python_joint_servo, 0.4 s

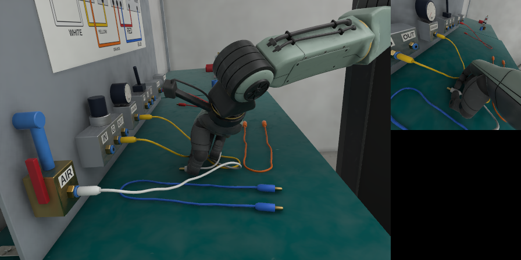R joints 17 -6 90 -38 -87 130, 388 -245 1, 30 -22 -93, -72 -69 -7, 0, tips 23 43 129, 25 68 130, 8 54 75, -14 52 67. Torso joints 779. Base. Camera 721 157 280, -62 -71 -34, -73 68 -8
arm.servo_j([0.298, -0.100, 1.577, -0.669, -1.517, 2.272])
arm.gripper.move(0.000)
arm.move_thumb(0.023, 0.043, 0.129)
arm.move_index(0.025, 0.068, 0.130)
arm.move_middle(0.008, 0.054, 0.075)
arm.move_ring(-0.014, 0.052, 0.067)
torso.move(0.779)
base.move(0.000, 0.000, 0.000)

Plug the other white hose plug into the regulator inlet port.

arm.servo_j([0.298, -0.099, 1.575, -0.668, -1.518, 2.270])
arm.move_thumb(0.025, 0.062, 0.119)
arm.move_index(0.028, 0.051, 0.121)
arm.move_middle(0.008, 0.054, 0.076)
